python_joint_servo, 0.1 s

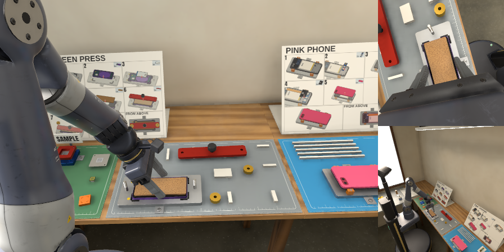R joints 22 22 121 -43 40 115, 306 -204 36, -9 -44 -89, -98 20 0, 66. Torso joints 422. Base. Camera -196 -207 596, 79 -13 -60, -20 -98 -4
arm.servo_j([0.380, 0.387, 2.116, -0.753, 0.700, 1.999])
arm.gripper.move(0.066)
torso.move(0.422)
base.move(0.000, 0.000, 0.000)

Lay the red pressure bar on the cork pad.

arm.servo_j([0.381, 0.370, 2.111, -0.736, 0.715, 1.975])
arm.gripper.move(0.072)
